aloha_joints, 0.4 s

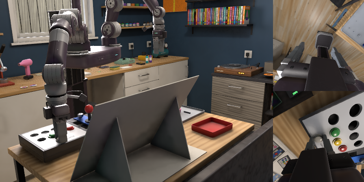R joints 64 67 19 44 0 49 60, 300 -672 880, 1 -1 -100, -83 56 -1, 32. L joints 0 11 12 119 0 37 0, 380 189 1087, 0 0 -100, 0 -100 0, 94. Torso joints 794. Base. Camera 886 -1358 1263, -38 89 -25, 92 39 -3
[0.007, 0.198, 0.215, 2.076, -0.001, 0.653, -0.007, 1.00, 1.111, 1.168, 0.338, 0.774, 0.001, 0.848, 1.053, 0.34, 0.794, 0.000, 0.000, 0.000]

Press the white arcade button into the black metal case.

[0.004, 0.198, 0.215, 2.076, -0.002, 0.654, -0.003, 1.00, 1.112, 1.195, 0.331, 0.756, 0.000, 0.848, 1.052, 0.00, 0.794, 0.000, 0.000, 0.000]
